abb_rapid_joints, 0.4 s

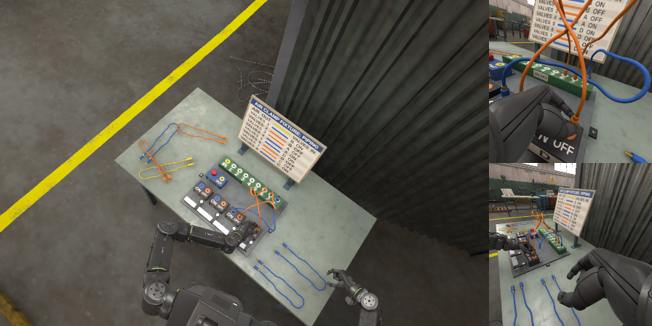R joints 47 110 -57 103 149 -58 -25, 372 -423 281, -15 55 -82, 97 26 0, 14, tips 12 21 104, 13 58 105, 6 36 63, -9 34 55, -18 33 50. L joints 59 23 -96 102 -1 -56 148, 518 -81 79, 24 -75 -61, -94 -35 5, 2, tips 12 -30 104, 13 -51 105, 5 -38 52, -9 -36 47, -18 -35 43. Torso joints 813. Base. Camera 108 12 1652, 42 5 -90, 32 -94 10
T_ROB_R: MoveAbsJ [47.2,109.9,-57.0,103.3,149.2,-57.5,-25.4], vmax, fine, tool0;
T_ROB_R: g_MoveTo 13.6;
T_ROB_R: Set_thumb [12.4,20.9,104.4];
T_ROB_R: Set_index [13.0,58.2,105.0];
T_ROB_R: Set_middle [5.6,36.1,62.7];
T_ROB_R: Set_ring [-8.6,33.6,55.3];
T_ROB_R: Set_little [-18.3,32.8,50.0];
T_ROB_L: MoveAbsJ [59.5,23.4,-95.6,102.2,-0.7,-55.6,148.3], vmax, fine, tool0;
T_ROB_L: g_MoveTo 1.5;
T_ROB_L: Set_thumb [12.0,-30.1,104.2];
T_ROB_L: Set_index [13.1,-50.9,105.0];
T_ROB_L: Set_middle [5.3,-37.6,52.3];
T_ROB_L: Set_ring [-8.7,-35.7,47.0];
T_ROB_L: Set_little [-18.3,-34.8,42.7];
Set_torso [813.3];
Set_base [0.0,0.0,0.0];

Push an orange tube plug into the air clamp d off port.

T_ROB_R: MoveAbsJ [47.2,109.9,-56.9,103.3,149.2,-57.5,-25.4], vmax, fine, tool0;
T_ROB_R: g_MoveTo 13.5;
T_ROB_R: Set_thumb [12.3,21.0,104.4];
T_ROB_R: Set_index [12.9,58.6,105.0];
T_ROB_R: Set_middle [5.6,36.1,62.8];
T_ROB_R: Set_ring [-8.7,33.6,54.6];
T_ROB_R: Set_little [-18.0,33.2,49.5];
T_ROB_L: MoveAbsJ [58.7,23.5,-95.7,101.7,-1.7,-55.0,148.5], vmax, fine, tool0;
T_ROB_L: g_MoveTo 0.0;
T_ROB_L: Set_thumb [15.8,-56.3,92.0];
T_ROB_L: Set_index [18.5,-24.1,91.1];
T_ROB_L: Set_middle [5.3,-37.6,53.1];
T_ROB_L: Set_ring [-8.9,-35.1,46.8];
T_ROB_L: Set_little [-18.0,-34.8,42.6];
Set_base [0.1,0.1,0.0];
